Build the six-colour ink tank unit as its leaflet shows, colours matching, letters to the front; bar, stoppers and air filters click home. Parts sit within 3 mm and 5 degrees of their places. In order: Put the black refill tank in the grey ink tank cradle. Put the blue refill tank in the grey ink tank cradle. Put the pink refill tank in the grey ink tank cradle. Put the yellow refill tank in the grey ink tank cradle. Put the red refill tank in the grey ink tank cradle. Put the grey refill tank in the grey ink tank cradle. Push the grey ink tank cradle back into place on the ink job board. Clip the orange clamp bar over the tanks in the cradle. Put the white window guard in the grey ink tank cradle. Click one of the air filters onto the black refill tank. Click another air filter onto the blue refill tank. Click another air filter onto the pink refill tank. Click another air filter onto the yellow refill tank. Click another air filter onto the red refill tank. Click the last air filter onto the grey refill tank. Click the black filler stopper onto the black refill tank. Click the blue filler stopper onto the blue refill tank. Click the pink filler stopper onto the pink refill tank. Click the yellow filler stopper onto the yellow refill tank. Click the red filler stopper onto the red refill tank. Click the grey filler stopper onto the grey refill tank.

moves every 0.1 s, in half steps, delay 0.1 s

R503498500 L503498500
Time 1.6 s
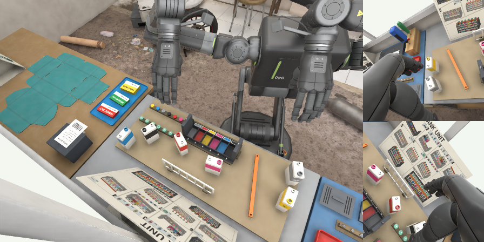C556 R487617361500600500484500401096t515488623i521606624m504606625r487607622l472604602e467619440 L571618342500600500517500599096t515512623i521394624m504394625r487393622l472396602e652578347

B500497495
B501491483
B502482466
B502473451
B502466440
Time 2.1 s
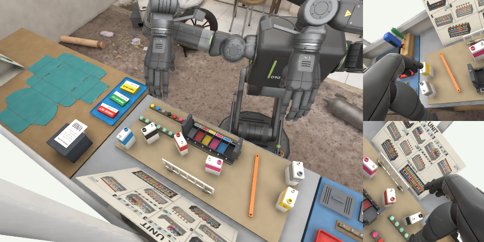C556 R481617367500600500479500402096t515488623i521606624m504606625r487607622l472604602e464619447 L564618344500600500521500598096t515512623i521394624m504394625r487393622l472396602e644578345

B502463434
B502462431
B502463432
B502468440
B501474452
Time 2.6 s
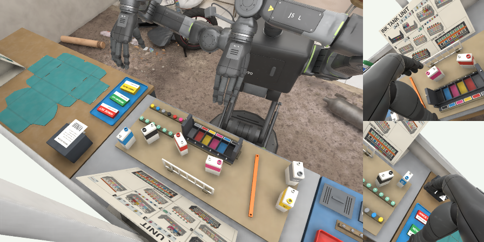C556 R447618405501600500454500411096t515488623i521606624m504606625r487607622l472604602e454619483 L521618362500600500546500589096t515512623i521394624m504394625r487393622l472396602e604578341

B501482466
B501491482
hold
hold
hold
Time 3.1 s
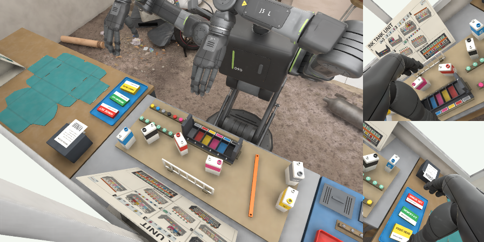C556 R440617419500600500446500416096t515488623i521606624m504606625r487607622l472604602e453618500 L510618369500600500554500584096t515512623i521394624m504394625r487393622l472396602e587578342

hold
hold
hold
hold
hold
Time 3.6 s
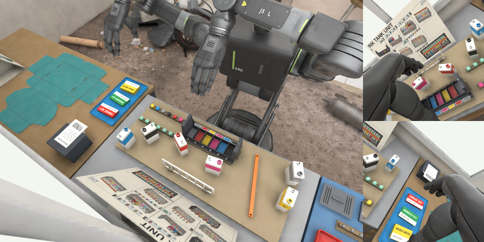C556 R440617419500600500447500416096t515488623i521606624m504606625r487607622l472604602e452619499 L509618369500600500554500584096t515512623i521394624m504394625r487393622l472396602e586578342

hold
hold
R501496501 L501496501
R504486501e503490506 L504488501e491500497
R506472503499500501500e509470511 L506472503499500501500e489496494
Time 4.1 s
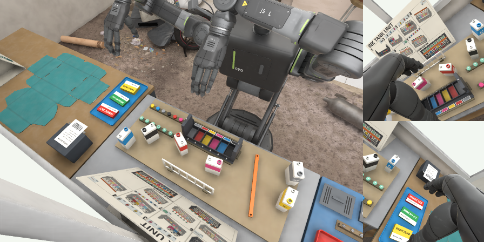C556 R440617419500600500447500415096t515488623i521606624m504606625r487607622l472604602e452619499 L510618369500600500554500584096t515512623i521394624m504394625r487393622l472396602e586578342

R506458503e514452517 L506460503e489486497
R506448503e517438517 L506450503e489480500
R503446500e517432517 L504448501e490474501
R501450499e516436515 L503452500e493470504
R501454499e511442514 L500456497e494470506
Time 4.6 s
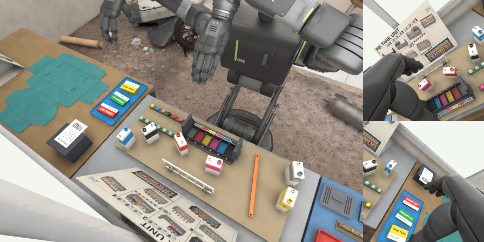C556 R440605420500600500447499415096t515488623i521606624m504606625r487607622l472604602e457605503 L510606370500600499553501584096t515512623i521394624m504394625r487393622l472396602e584574341

R501458499e510446513 L500458497e496470504
R501456499e511444511 L501454499e496470504
R501456499e510446510 L501456499e496470504
R503458497e509450508 L501460499e494472503
R501460496e507452507 L501462499e494472503
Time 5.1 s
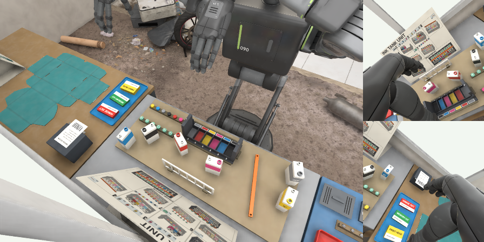C556 R440594420500600500447500415096t515488623i521606624m504606625r487607622l472604602e460588506 L510595370500600499553501584096t515512623i521394624m504394625r487393622l472396602e584566342

R500458497e507448507 L500460497e494472503
R500458497e506450506 L501460496e493472501
R501458496e506448506 L503458497e493474501
R501460496e504450504 L501460496e489478500
R501466496e501458504 L500468497e487482499
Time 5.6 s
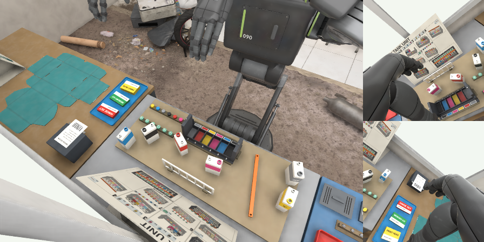C556 R440583419500600500447500415096t515488623i521606624m504606625r487607622l472604602e462574508 L510584370500600499554501584096t515512623i521394624m504394625r487393622l472396602e583558342

R500478497500500500500e497474503 L500480497501500499500e487492496
Le487506496
hold
hold
hold
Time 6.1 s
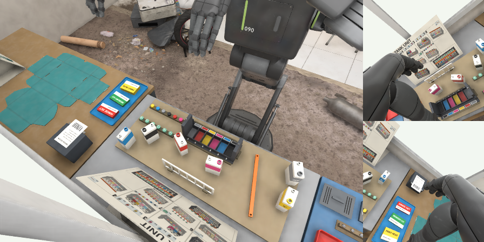C556 R440580419500600500447500415096t515488623i521606624m504606625r487607622l472604602e462568509 L510581369500600500554500584096t515512623i521394624m504394625r487393622l472396602e580557341

R504496499 L504498499
hold
R501498499
R496500501500500497500
R493504504499502496500e499514507
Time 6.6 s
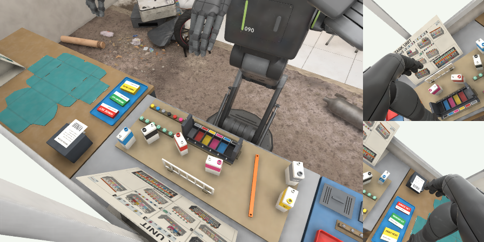C556 R440580419500600500447500415096t515488623i521606624m504606625r487607622l472604602e462568509 L510581369500600500554500584096t515512623i521394624m504394625r487393622l472396602e580557341

R489508506496502496500e497520509
R489512506494502494500e494528509
R486516506491502492500e493534507
R483522503493502490500e492538506 L501498499
R483524500491502489500e487544502
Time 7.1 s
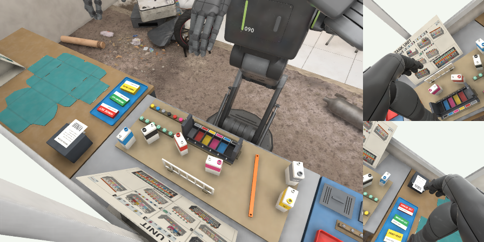C556 R436584421506600494445499416096t515488623i521606624m504606625r487607622l472604602e461573510 L510581369500600500554500584096t515512623i521394624m504394625r487393622l472396602e580557341

R483528494491500489500e486548500
R486530486491498489500e484550496
R490534479491496489500e482550487
R494534469491492489500e477548478
R498530459491490489500e476544473
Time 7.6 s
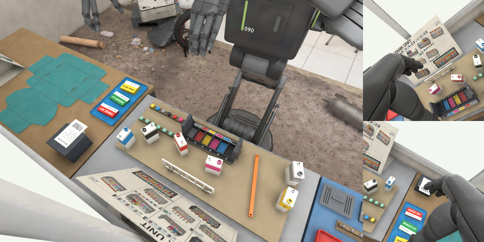C556 R432593418517598486446498416096t515488623i521606624m504606625r487607622l472604602e457585509 L510581369500600500554500584096t515512623i521394624m504394625r487393622l472396602e580557341

R504530450493488490500
R511526443493486493500e473538456
R516524435496484496500e474526452 Le497498503
R522516429499484499500e474512449
R530508423499482501500e474504441 Le497500503
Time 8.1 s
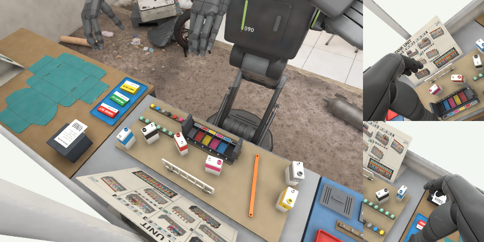C556 R434600404526595484456496410096t515488623i521606624m504606625r487607622l472604602e451596499 L509581369500600500554500584096t515512623i521394624m504394625r487393622l472396602e581557341

R535504422499480504500e475494439
R533502429501482507500e480490444
R533494435503482508500e483480444
R535492439504484513500e487472448 Le496498504
R534488446504486516500e491466452 Le496498504
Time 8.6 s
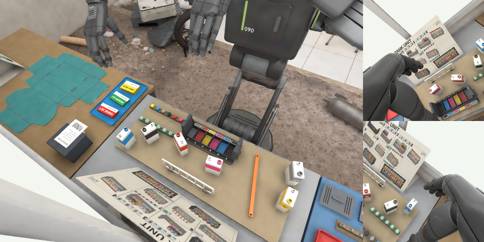C556 R442601385524597490473496404096t515488623i521606624m504606625r487607622l472604602e445594482 L509581369500600500554500584096t515512623i521394624m504394625r487393622l472396602e581557341

R531486454504488516500e495466456
R528484460504488516500e498462459
R524486464504490516500e501460470
R520486472504492516500e503464475
R517484477504494516500e504466479
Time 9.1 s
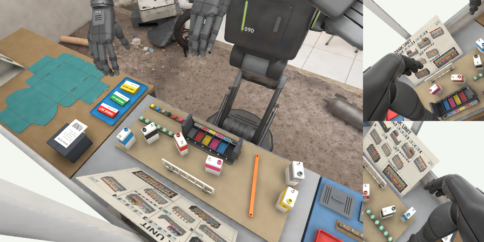C556 R448598374510599496484498401096t515488623i521606624m504606625r487607622l472604602e443585471 L509581369500600500554500584096t515512623i521394624m504394625r487393622l472396602e581557341

R514486483504496513500e504472482
R510486487504498510500e504476487
R508490491503498508500e504480493
R506492494e503488497
hold
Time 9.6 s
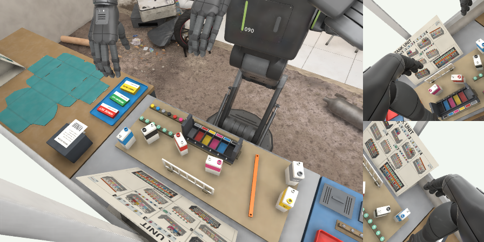C556 R450596370501600500487500401096t515488623i521606624m504606625r487607622l472604602e444577466 L509581369500600500554500584096t515512623i521394624m504394625r487393622l472396602e580557342

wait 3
R504498501
R507496501
hold
hold
R504496501
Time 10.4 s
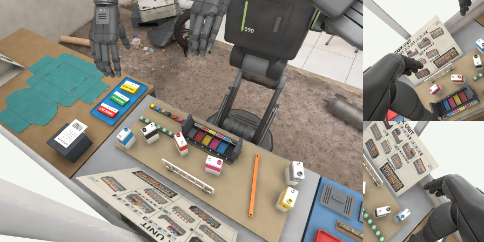C556 R450595370501600500487500401096t515488623i521606624m504606625r487607622l472604602e445576466 L509581369500600500554500584096t515512623i521394624m504394625r487393622l472396602e580557342

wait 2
Rr500499500
Ri501500500m501500500r500482501l500495503
Ri502500500r501452490l503467506
Ri502500500m502500500r502438461l507440489
Rr502457449l507443460
Rr501483462l502471455
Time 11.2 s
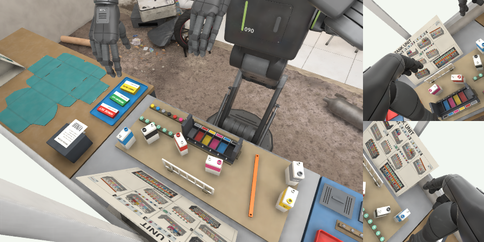C556 R451595370501600500487500401096t515488623i523605624m505606625r488556609l476568607e445576466 L509581369500600500554500584096t515512623i521394624m504394625r487393622l472396602e580557342

Rr501498481l500496471
Rl500502489
R503498500500498500500t500502501i500495501m500498500r500500496 L506500500
R504508499499488501500t500507501i500492501m500492500l501500498 L515510490e515500490
R506522494500474503500t500511501i501493501m500488500 L530524476e539496480
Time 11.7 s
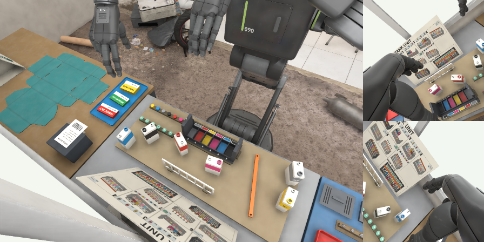C556 R450595370501600500487500401096t515488623i523605624m506606625r490540568l478539561e445576466 L509581369500600500554500584096t515512623i521394624m504394625r487393622l472396602e581557341

R507538490501458501500t500507501i501495500m500490500 L548540460e570490471
R510548487500444500500t500505500i500495500 L563554447e593488468
R508558486500434500500t500509501m500497500r500501499l500500499 L573564440e597508461
R508562486500432500500t500501500i500499500m500499500 L576568437e592536455
R507564484500430500500t499500500 L574570436e589554455
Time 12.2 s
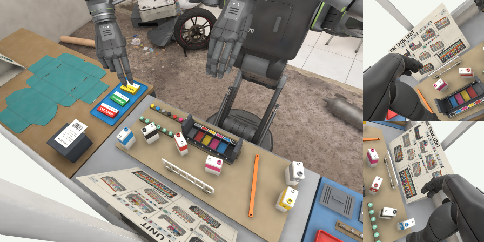C556 R452606367500600500528500404078t515501625i524593625m506593625r490540566l479539560e443582463 L522593358500600500554500584096t515512623i521394624m504394625r487393622l472396602e599556334

R507562484500428500500t500498499 L574568436e593558462
R508562486500428500500 L576568437e599558471
R508564486500430500500 L576570437e600560481
R508562486499430501500 L576570437e603562489
R508562486499430501500 L576568437e603568498
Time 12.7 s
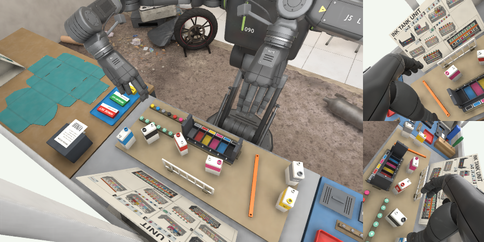C556 R453624363500600501580500440078t515501624i524594625m506593625r490541566l478539559e444590449 L541612341500600500554500584096t515512623i521394624m504394625r487393622l472396602e624572325

R508562486500428500500 L576568437e605568508
R508562486500430500500 L574568436
R508564486499430501500 L574570436
R507562487500430503500 L573566440
R507562487501430501500 L566558447499500501500
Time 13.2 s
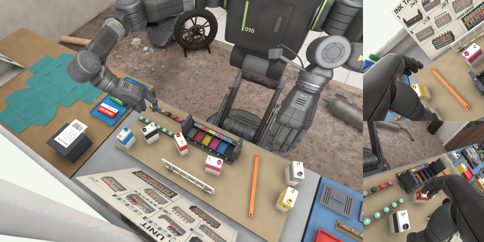C556 R455641359500600500600500500078t515501624i524594625m506593625r490541566l478539559e449597429 L560631324500600500554500584096t515512623i521394624m504394625r487393622l472396602e651588328

R507562487501430501500 L555548456
R506562489500440500500 L535532470
R503558491499456501500 L518518484
R500546497499476501500 L507506496
R499528501499490501500 L501500501
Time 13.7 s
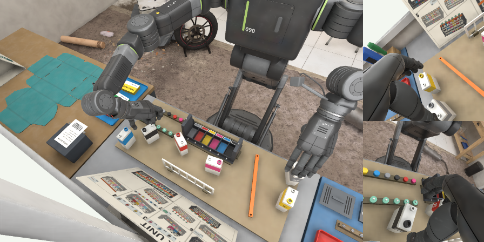C556 R456657356500600500585500552078t515501624i524594625m506593625r490541566l478539559e461603411 L572642313500600500554500584096t515512623i521394624m504394625r487393622l472396602e665595336

R497512503e504498496
R500502503
hold
hold
hold
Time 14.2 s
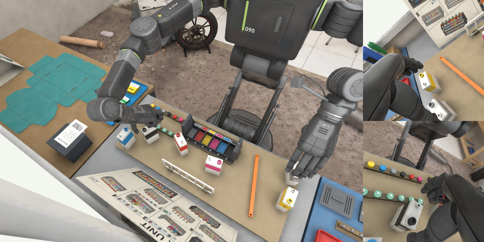C556 R456661356500600500583500556078t515501624i524594625m506593625r490541566l478539559e463604409 L573642313500600500554500584096t515512623i521394624m504394625r487393622l472396602e666595336

hold
R497498503 L500496503
R496498504 L499494504
hold
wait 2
R500512503t500506500i500496500m500496500
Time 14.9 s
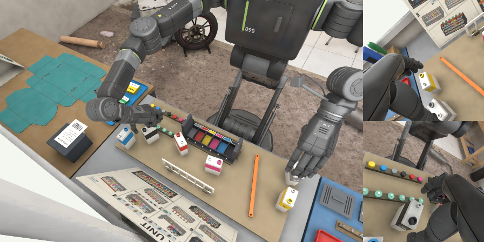C556 R456661356500600500583500556078t515501624i524594625m506593625r490541566l478539559e463604409 L572642313500600500554500584096t515512623i521394624m504394625r487393622l472396602e666595336

R499528504t500512500i500490500m500490500
R500540506t500514500i500488500m500488500
R499542504500498500500t500506500i500489500m500488500
R500532503t500504500i500495500m500495500
R500520503t500498500i500495500m501500500
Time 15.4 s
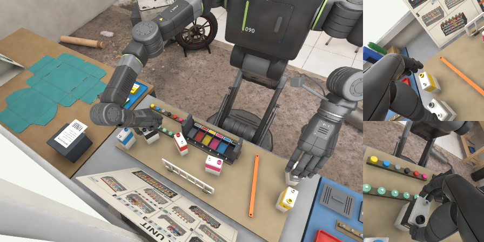C556 R455669356500600500583500556053t515513624i524581626m506581625r490541566l478539559e464608408 L572642313500600500554500584096t515512623i521394624m504394625r487393622l472396602e666595336

R500508503t501515498i499494499m500494498r500500499
Rt502531494i499486498m500486496r500500497l501500497
Rt503542487i498481496m499480494
Rt503538489m499482495r500500497
R500496503t503534491r500500497l501501498
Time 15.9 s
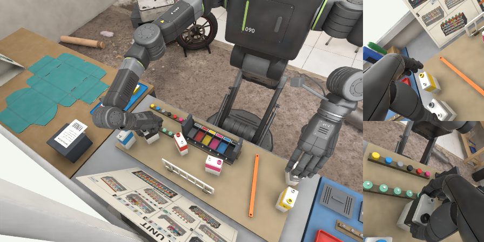C556 R455672356500600500582500557048t515516624i524579625m506579625r490540563l479539557e465609408 L572642313500600500554500584096t515512623i521394624m504394625r487393622l472396602e666595336

R500476503t502530493i499484498m500484497l501501498
R500450503t502524495i499487498m500487497r500500497l500500498
R500418503t501518497i500491499m500490498l500500498
R503398503500504500500t501513498i500493499m500493498r500501497l500500498e482448510
R516392498500516500500t500510499i500495500m500494499l500501498e480446514
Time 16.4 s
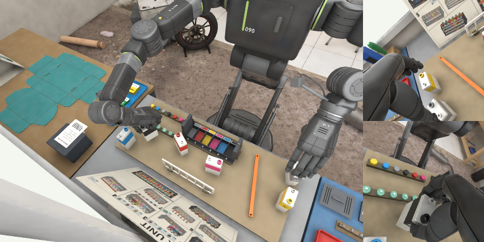C556 R455662356500600500582500557049t515515624i524579625m506579625r490540560l479540554e462605409 L572642313500600500554500584096t515512623i521394624m504394625r487393622l472396602e666595336

R531404494501532499500t500508499i500496499m500495499r500501498l500501498
R549442490500550500500t500511499i499495500r500501499
R564478487500564500500t501517497i499492499m500492498r500501499
R572496487500572497500t501523496i499490499m499489498r500501499e464510557
R573498485500576497500t502523496i499489499e467506560
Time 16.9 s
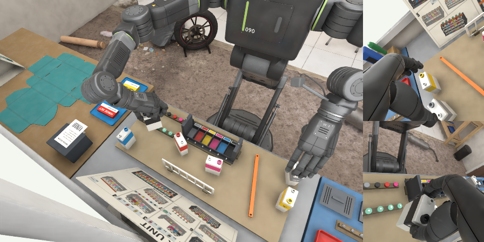C556 R465644353499600500597501526050t515514624i524579626m507579625r490542557l478541551e455598418 L573642313500600500554500584096t515512623i521394624m504394625r487393622l472396602e666595336

R573500485499576499500i499489498r499501499l500501500e471504553
R572500484499572499500t501521496e476500553
R575500484499574499500t501520497i499490499
R572500484497574500500t501519497i500491499m500490498
R573500482497576500500
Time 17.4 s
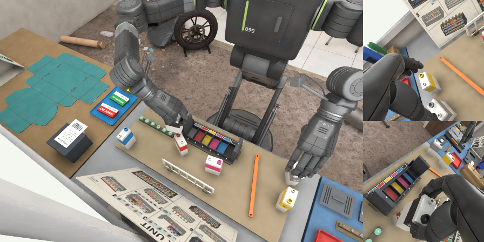C556 R484644349499600501592501460049t515515624i523578625m506578625r489543556l478542551e449597431 L572642313500600500554500584096t515512623i521394624m504394625r487393622l472396602e666595336

R572498484497574500500t501518497m500491498e497464509
R569498484497570500500i499492499e504458493
R568498485497566500500t501517498e514458474
R566500487499564499500t501516498m500492498e518478462 Le501500501
R566498487499566499500e526494447
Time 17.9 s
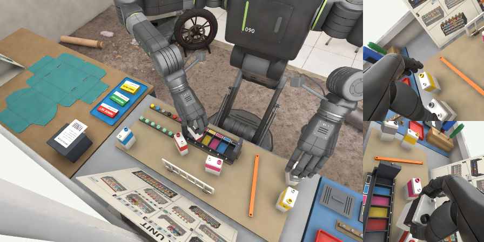C556 R503644344499600501550501413049t515515624i524579626m506578625r489543556l478542551e449589431 L572642313500600500554500584096t515512623i521394624m504394625r487393622l472396602e665595336

R566498484499570499500t501517497 Le500494500
R571496482499574499500
R571492482497574500500
R573500485500574500500t501518497m500491498
R568500485500568500500
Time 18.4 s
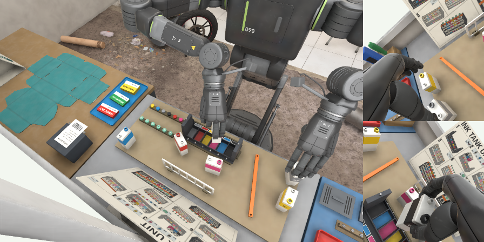C556 R521644340500600500489500401049t515515624i524579626m506579625r489543556l478542551e460586412 L572642313500600500554500584096t515512623i521394624m504394625r487393622l472396602e665594336

R556500488500558500500t501519497i499491499m500490498
R538504493500542500500
R520510500500522500500
R506512503500508500500
hold
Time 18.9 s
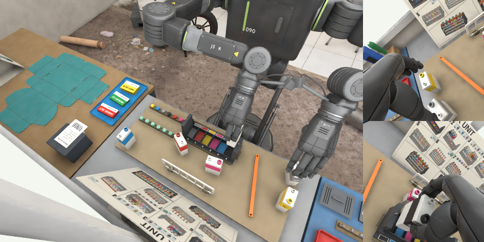C556 R533644336500600500448500415049t515515624i523578626m507578625r489543556l478542551e477587396 L573642313500600500554500584096t515512623i521394624m504394625r487393622l472396602e665594336

hold
hold
hold
R497510503501500501500
R496526504
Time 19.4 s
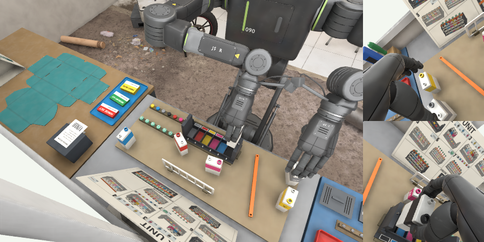C556 R534646336500600500446500416049t515515624i523578626m507578625r489543556l478542551e478587396 L573642313500600500554500584096t515512623i521394624m504394625r487393622l472396602e665594336

R497546503e506520494
R499560504499500501500
R500568503499500501500
R500572503
R499560501
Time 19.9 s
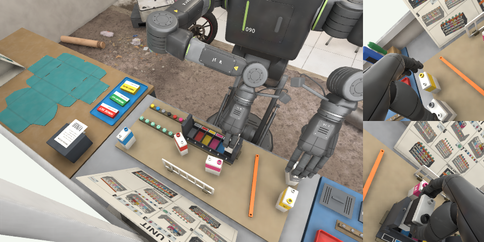C556 R533659337499600501446500416049t515515624i523578626m507578625r489543556l478542551e478594395 L573642313500600500554500584096t515512623i521394624m504394625r487393622l472396602e665594336

R500548503
R500528503e507512496
R500514503
R499502501
hold
